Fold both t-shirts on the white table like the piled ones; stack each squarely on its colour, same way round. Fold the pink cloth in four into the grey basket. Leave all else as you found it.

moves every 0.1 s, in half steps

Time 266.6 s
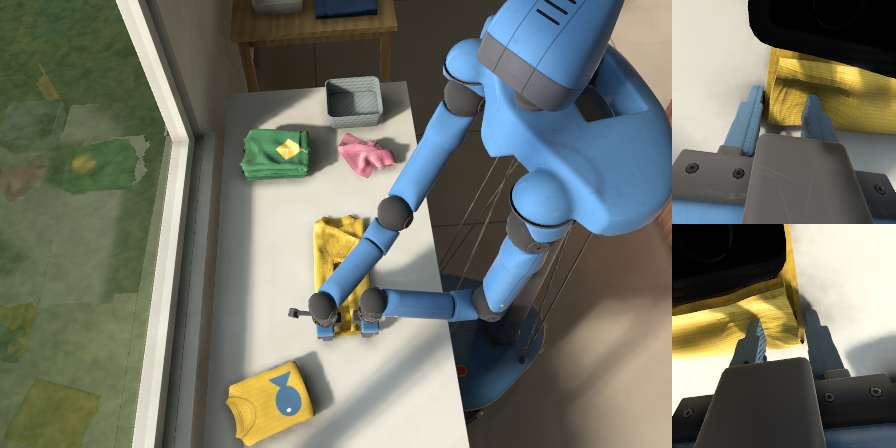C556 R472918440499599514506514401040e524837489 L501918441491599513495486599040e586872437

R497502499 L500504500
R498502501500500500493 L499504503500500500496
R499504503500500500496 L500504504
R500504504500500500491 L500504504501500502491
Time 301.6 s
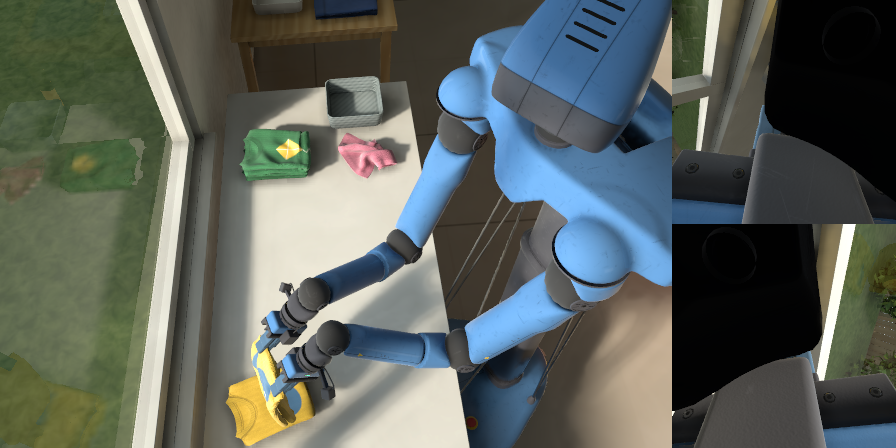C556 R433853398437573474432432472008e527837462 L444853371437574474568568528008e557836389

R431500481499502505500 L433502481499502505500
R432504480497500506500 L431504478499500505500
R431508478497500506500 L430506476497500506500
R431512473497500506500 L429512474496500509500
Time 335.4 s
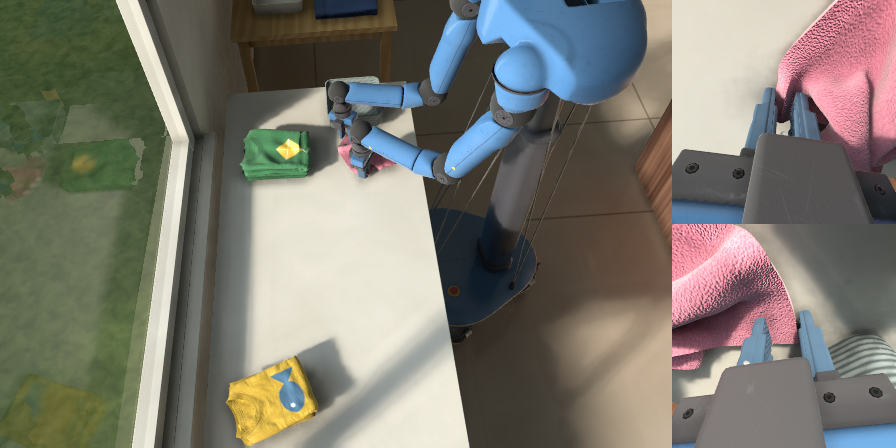C556 R490919634509600501414507550024e565859629 L504918590503600507546492589017e568853541

R504502500502500499490 L505506504502500499497
R503504498 L505506504502500499492
R502504499500500500497 L504506502500500500497
R502504499 L504506502499500498505
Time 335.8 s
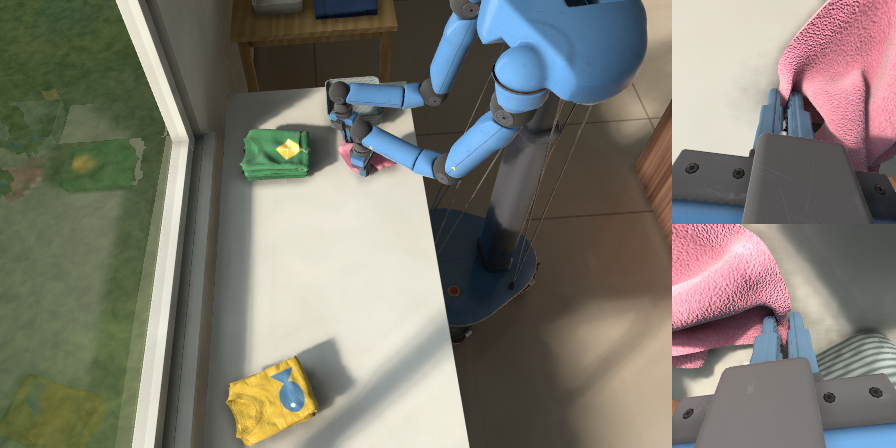C556 R491919634509600502414507550012e565859628 L505919591503600507546492589008e568854540

R503504498500502500494 L505508504499500498495
R507504496500500500494 L505508509500500500495
R507504496500500500500 L505506509500502500494
L504506502
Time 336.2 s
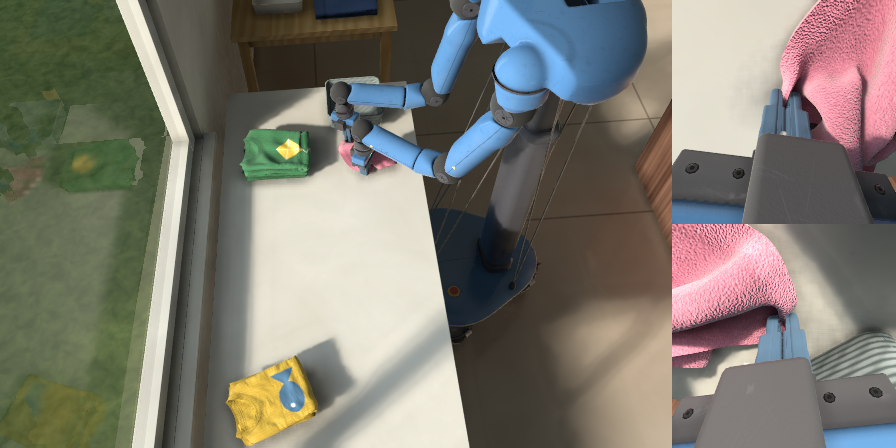C556 R492919633509600501414507550005e566859628 L505919592503600508546492588006e568853541

L503506501499500498500
R501502502500500500490
hold
hold
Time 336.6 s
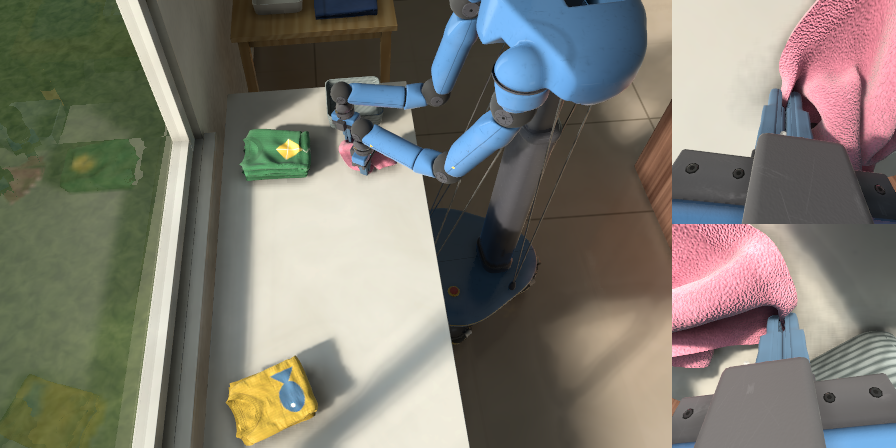C556 R492919633509600501414507550004e567859628 L506919592503600507546492588006e568853541

hold
hold
R502486499499496503500 L502488496498506501500
R501468497500494504500 L500468493495512503500
R500454493500492507500 L498454489491516505500
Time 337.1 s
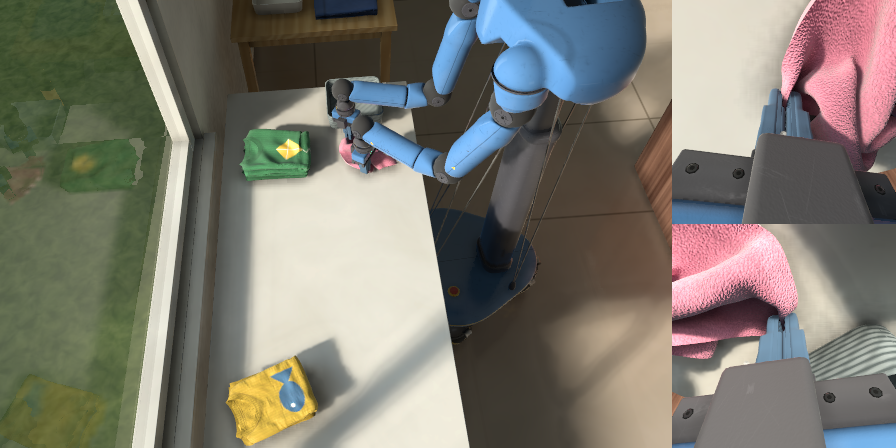C556 R492915633507600501413506548004e568859628 L506916592502600505550494586006e568854541

R501448490499490510500 L499448487492518507500
R502450487498488513500 L498448485494522510500
R503454485499486514500 L498452485495522512500
R504458484499486514500 L497460483497522511500
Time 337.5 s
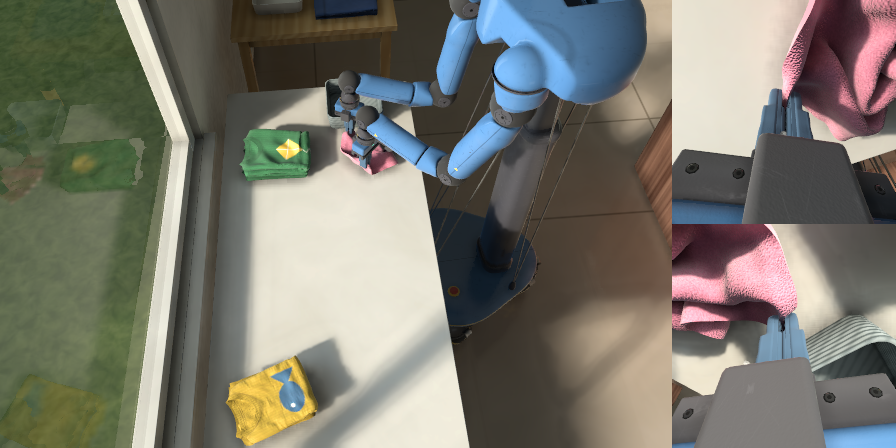C556 R493903630497600501408497539004e573860628 L505903588495600501564503576006e571855540

R502464483496486514500 L499466482497520511500
R502474483497488511500 L500474484499518510500
R501480486499490510500 L499482487498514508500
R502490492 L499492491498508504500
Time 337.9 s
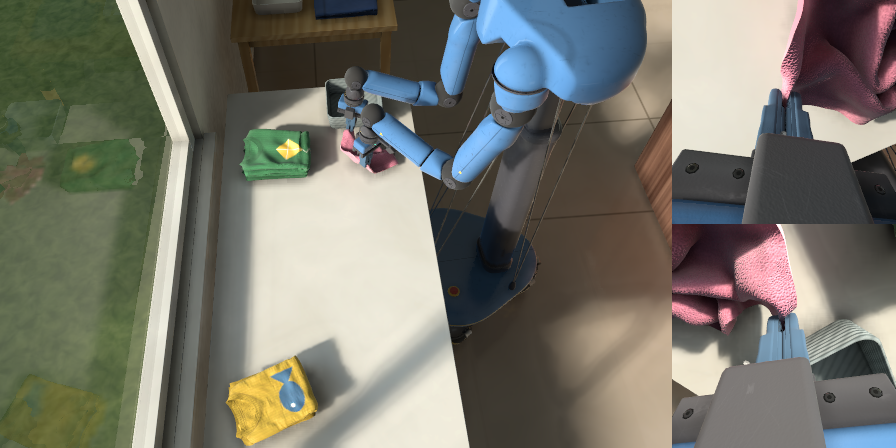C556 R493898626489599499406490532004e577860628 L505898585488599500573509568006e574856537

R501496497
hold
hold
hold
hold
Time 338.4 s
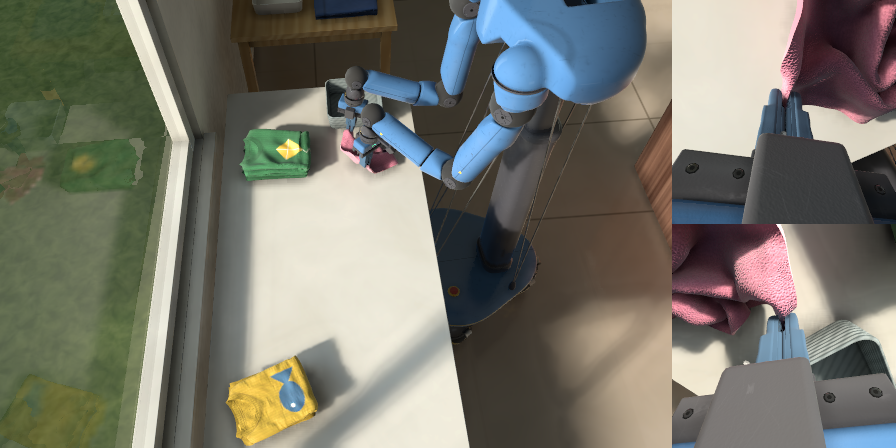C556 R493898626489599498406490532004e577860628 L505898585488599500573509568006e574856537

R498486492501496506500 L498484489496504505500
R495472484503492512500 L494466478492508510500
R495464480505490516500 L492456470490510511500
R493458476505488516500 L490454464488510512500
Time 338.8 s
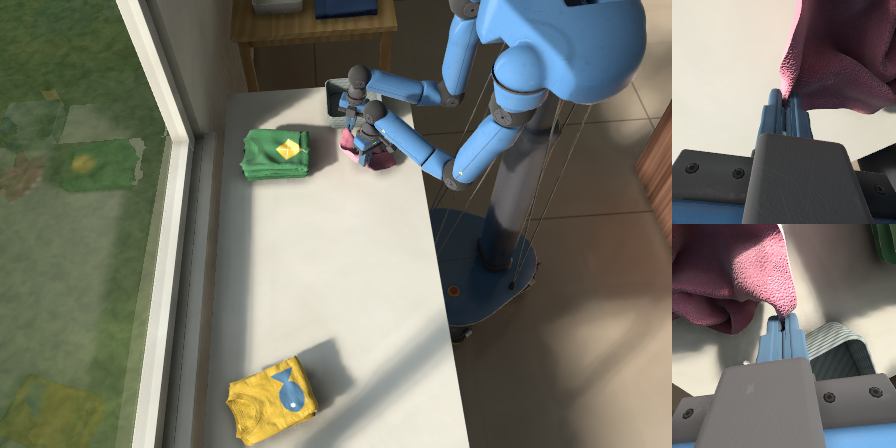C556 R492893623481598500405482527004e579860627 L504892581483598496576516563006e575856536

R491452473506486518500 L490448459485512514500
R491450468507486519500 L488444456484512516500
R489446465507486519500 L486440453482514517500
R488442463506484522500 L486438448482514517500
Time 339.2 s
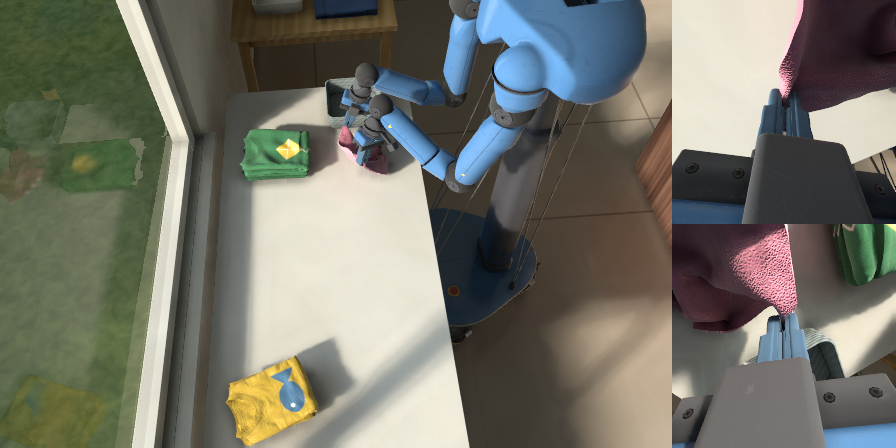C556 R490882617468595502407468516004e580860627 L501880571471595487579532553006e577857535

R488440460506484522500 L484438445481514518500
R487438459506484522500 L483436443481516518500
R485436455506484522500 L482436441485518518500
R484436454503486521500 L482436441490518518500
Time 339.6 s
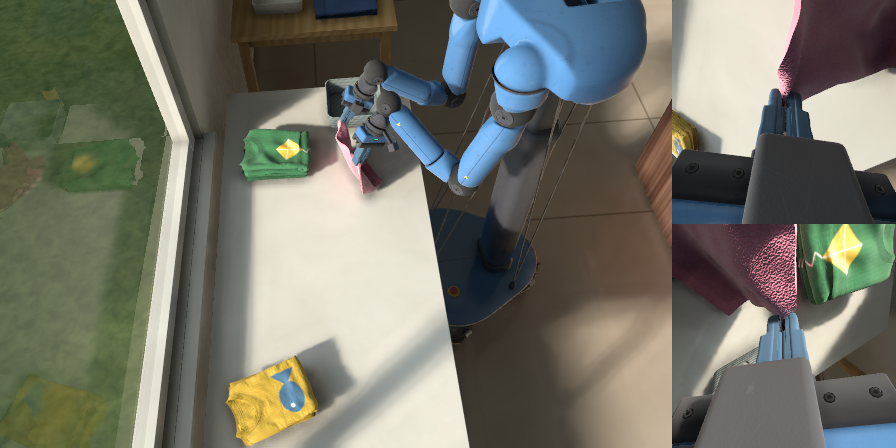C556 R488868607453588501412453504004e579860627 L498866559456588480579548538006e579858532

R483438452501488521500 L481438439494516517500
R485438451500490519500 L478440439496516516500
R485440451498492517500 L478442439495518515500
R483440452500492516500 L479444441495516515500
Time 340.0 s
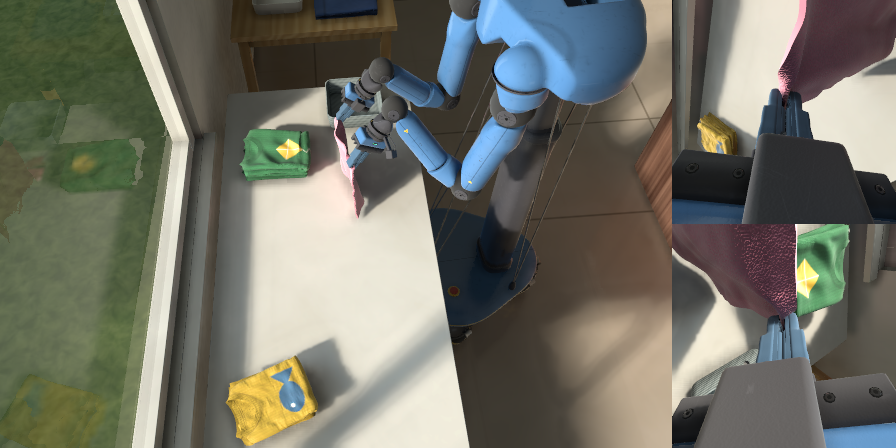C556 R484854597441581497419441497004e573860623 L493853545443581483577559526006e580858529

R483444452500490516500 L480446442495516515500
R486448453499492514500 L480450447495514515500
R486450457499492514500 L482456450496512514500
R487454459498492513500 L483460452495512512500
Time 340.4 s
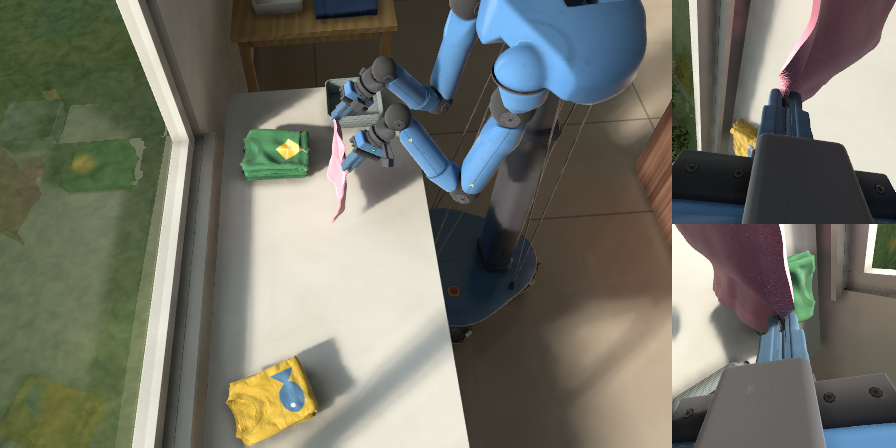C556 R481843586433574493427432493004e567858618 L489842533434574488572567516006e578858526

R489460465500494512500 L485464458496512509500
R490468471499496510500 L487472466498510508500
R494482482 L493484481
R499494494499498503500 L499494494499500503500
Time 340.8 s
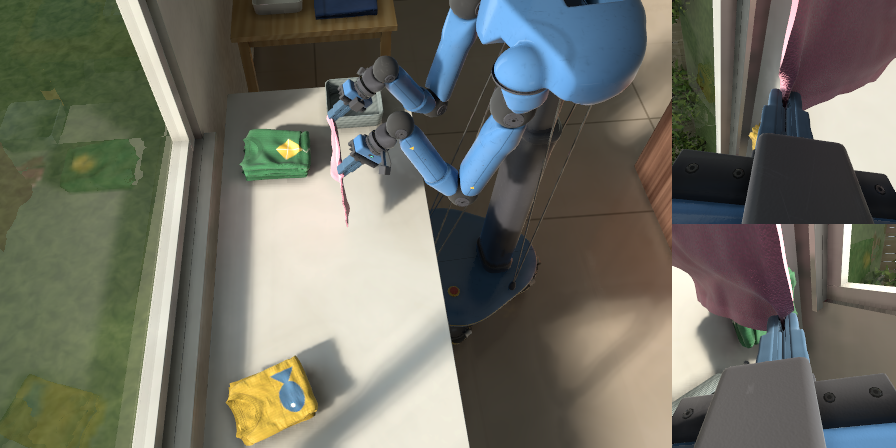C556 R479836580429569490431428491004e563857614 L486836526429570491569571509006e576858524

hold
hold
hold
hold
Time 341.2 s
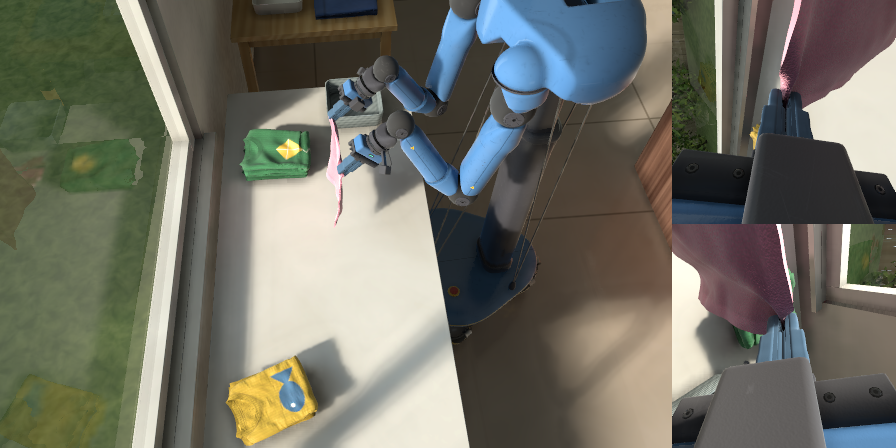C556 R479836580428569490432428491004e563857614 L486836526429569491569572509006e577858524

hold
hold
hold
hold
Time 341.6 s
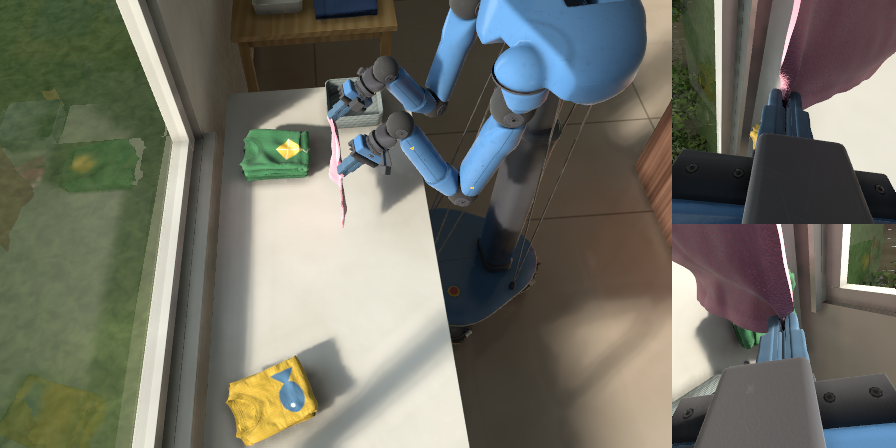C556 R479836580428569490432428491004e563857614 L486836525429569491569572510006e577858524

hold
hold
hold
hold
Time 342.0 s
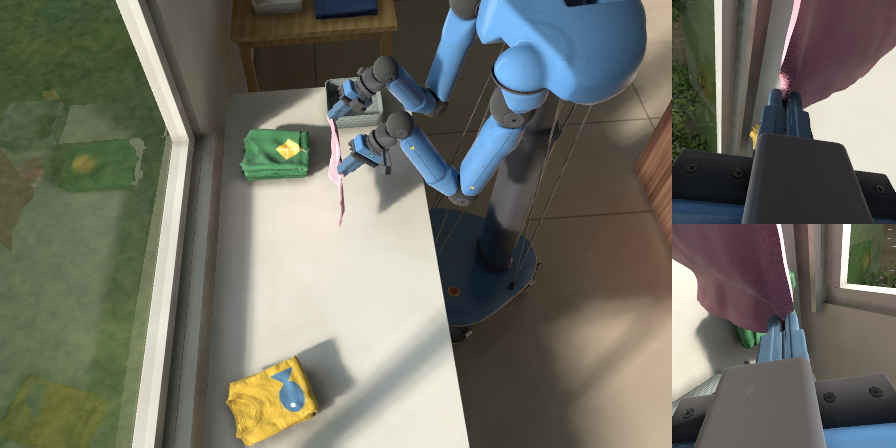C556 R479836580428569490432428491004e563857614 L486836526429569491569572510006e577858524

hold
hold
hold
hold
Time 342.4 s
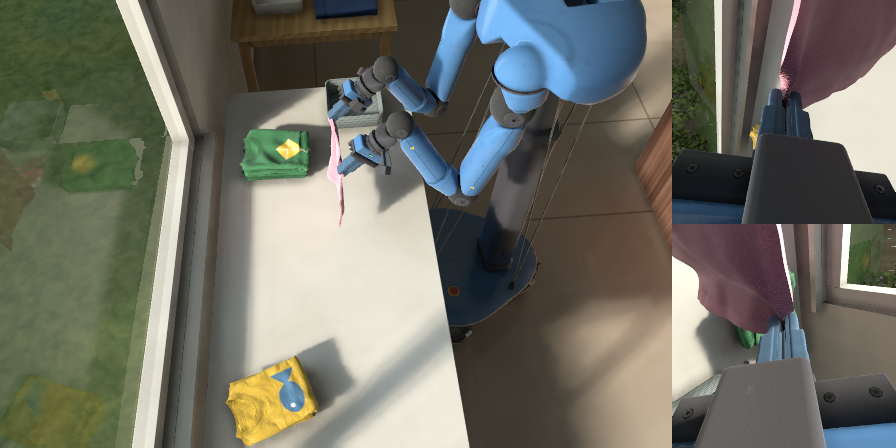C556 R479836580428569490432428491004e563857614 L486836526429569491569572510006e577858524

hold
hold
hold
hold
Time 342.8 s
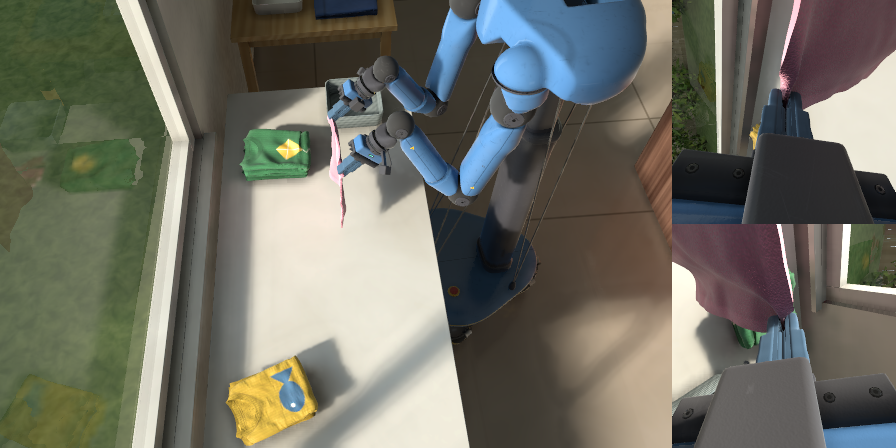C556 R479836580428569490432428491004e563857614 L486836526429569491569572510006e577858524

hold
hold
hold
hold
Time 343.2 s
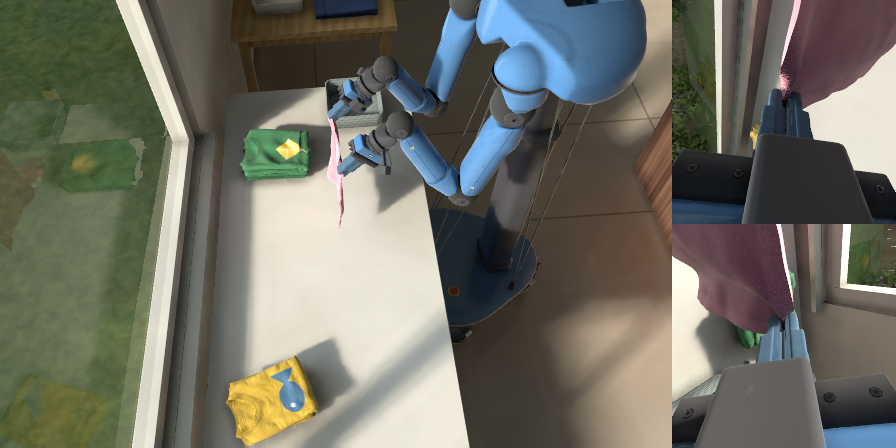C556 R479836580428569490432428491004e563857614 L486836526429569491569572510006e577858524

hold
hold
hold
hold
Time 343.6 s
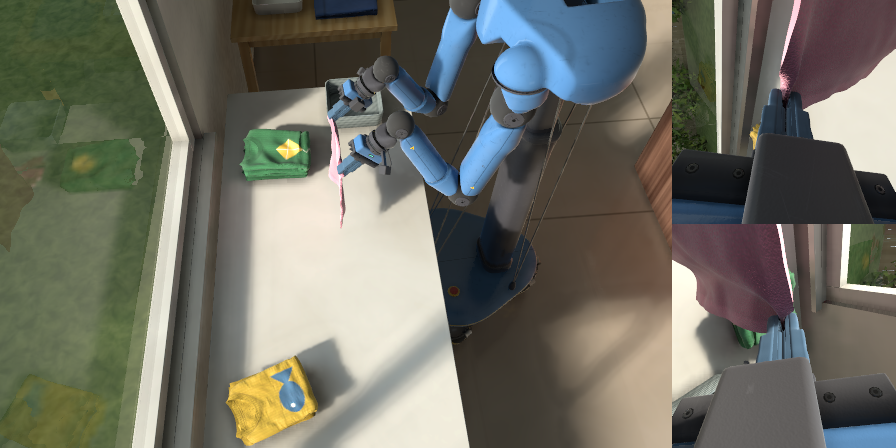C556 R479836580428569490432428491004e563857614 L486836526429569491569572510006e577858524

hold
hold
hold
hold
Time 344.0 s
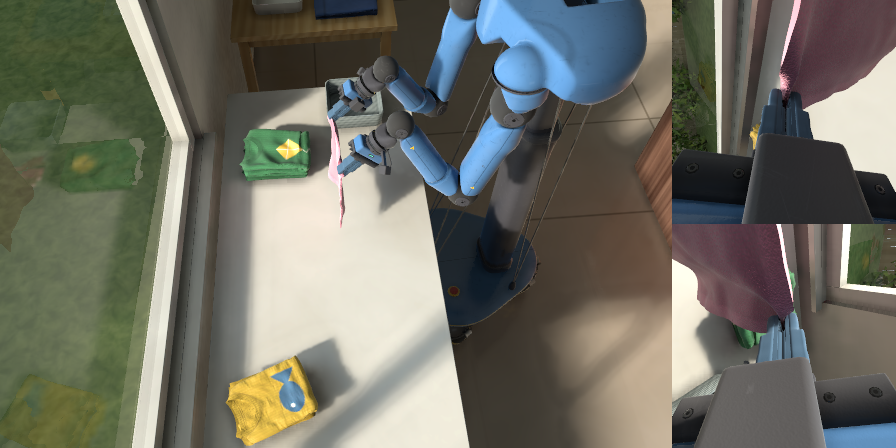C556 R479836580428569490432428491004e563857614 L486836526429569491569572510006e577858524

hold
hold
R496512498502500499500 L495512499499500498500
R491524496501500497500 L491524496500500496500
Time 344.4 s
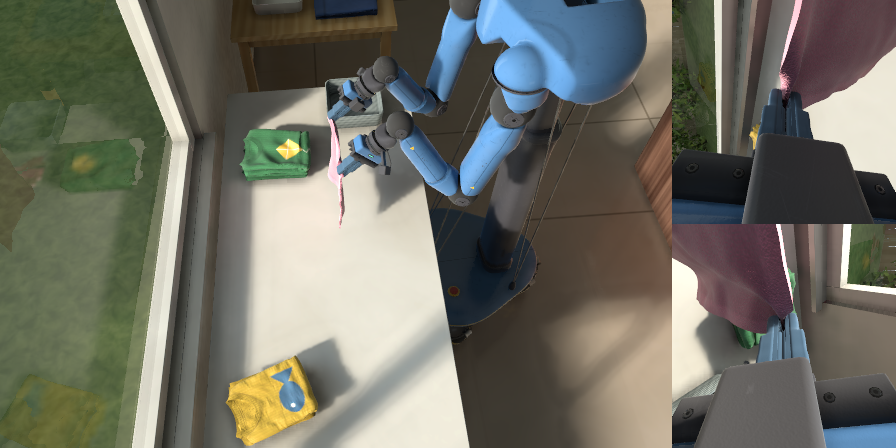C556 R479836580428569490432428491004e563857614 L486836526429570491569572509006e577858523

R491530496501500495500 L490530494501500495500
R491532496501500495500 L492532495501500495500
R495536496501500495500 L495536496500500493500
R498536497500500493500 L500538496500500493500
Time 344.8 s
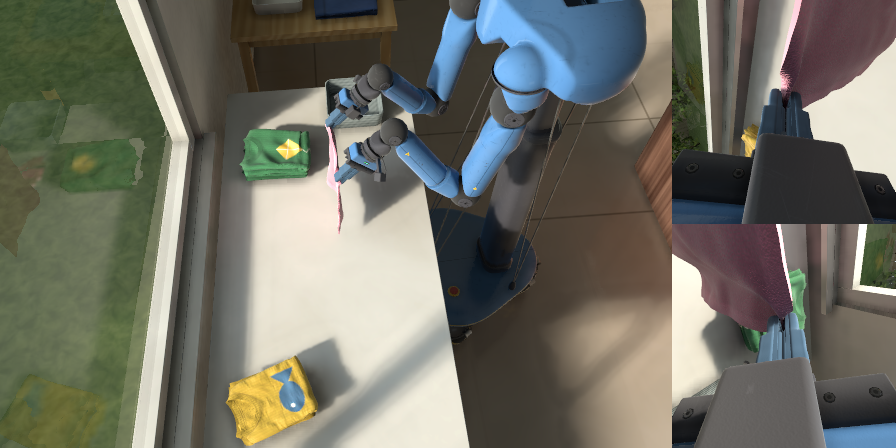C556 R477844579432573491428431490004e564858616 L484844524433573491573568510006e579859523

R505536497500500493500 L504538495500500493500
R512538500502500492500 L511536496500500493500
R522538501502500492500 L521536499500502493500
R531536501501500490500 L531538501501502490500
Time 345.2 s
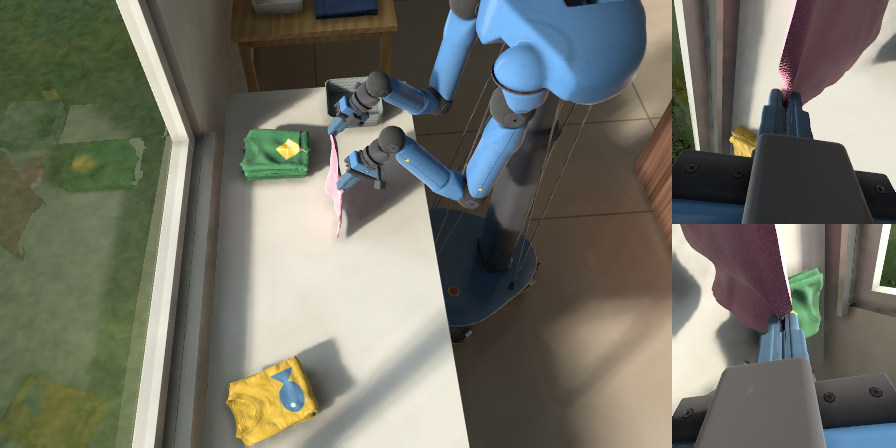C556 R479853579436577492424436490004e568859618 L486853524437577492576564510006e584859522

R540536502501500490500 L539538500501500490500
R544538504501500490500 L545538501501498490500
R547540505502500487500 L549538504501500490500
R547540505502500487500 L549540504500500488500
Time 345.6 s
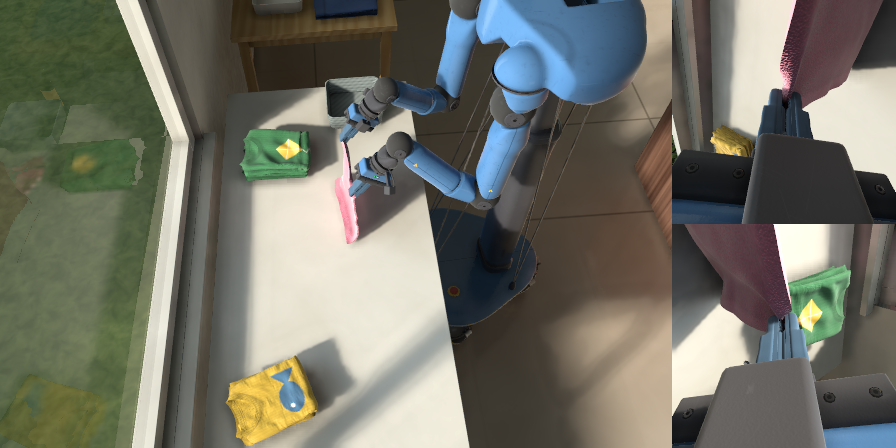C556 R488861579442581493419442489004e575860622 L496861524443582493581558511006e593860521

R545540506502500487500 L544540504500500488500
R542540505502500487500 L541542503502500487500
R542542505502500487500 L541542503502500487500
R541542506502500487500 L541542503500500488500
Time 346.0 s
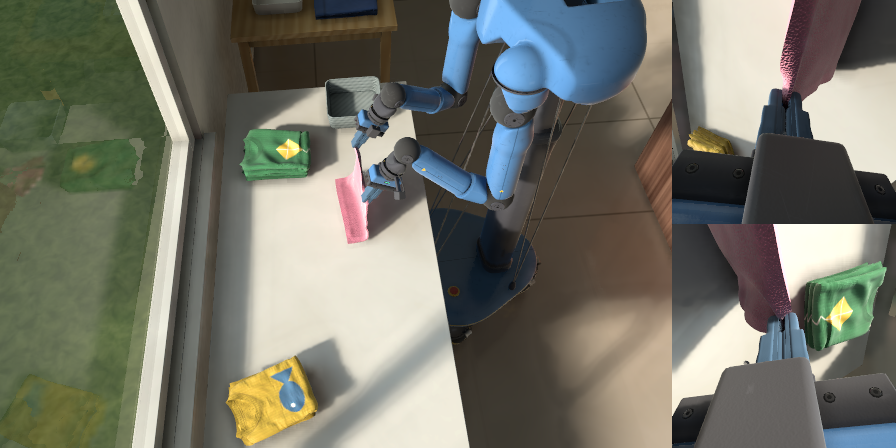C556 R498870580450586494414449489004e581860627 L505870525450587493586550511006e603860520

R541540506502500487500 L542540505501500490500
R542540505502500487500 L542540505503500489500
R542540505502500487500 L542540505502500487500
R542538505502500487500 L542538505502500487500
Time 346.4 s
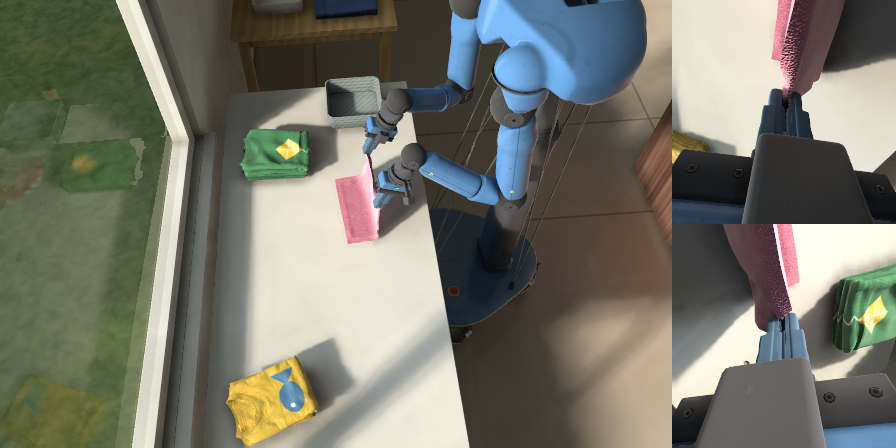C556 R507879582458590495410457488004e587860632 L514879526458590494590543512006e611859518

R541536506502500487500 L540536504502500487500
R541534506502500487500 L540534504500500488500
R541534506502500487500 L541532503500500488500
R541532506502500487500 L541532503502500487500
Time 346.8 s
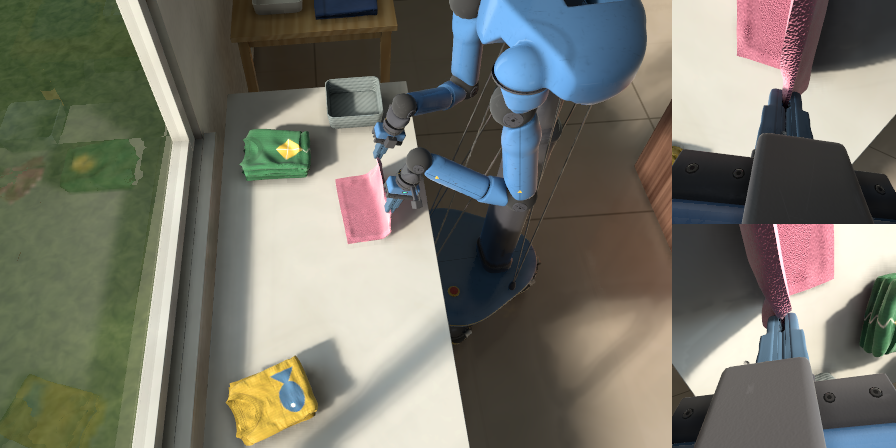C556 R516887583466594496407466488004e591859636 L523887527466594495593535512006e618857517

R540528504500500488500 L540530504502500487500
R538528505502500487500 L538528505502500487500
R535526505502500487500 L535526505500500488500
R534524503500500488500 L533524504501500490500
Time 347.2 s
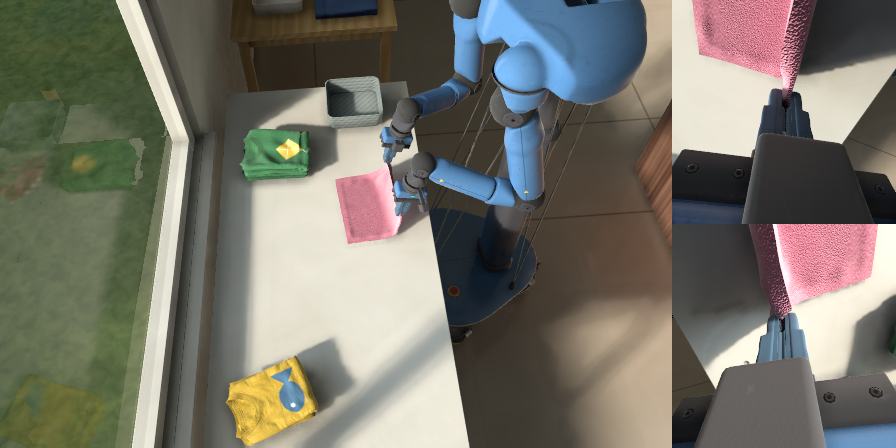C556 R524894584474597497404474488004e594859640 L532894529474597496596526512006e623856515

R533522504501500490500 L533520504501500490500
R530518503501500490500 L530518503501500490500
R526516505501500490500 L527516503502500492500
R521514504502500492500 L523514503500500493500
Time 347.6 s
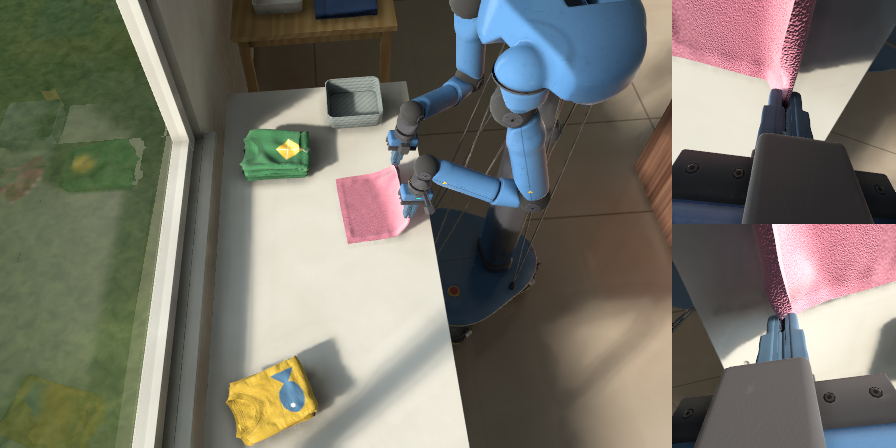C556 R531898585481598498403481487004e596858642 L538898529481598497597519513006e626855514

R513508502 L513508502500500496500
hold
R500500500499500498500
L500500500
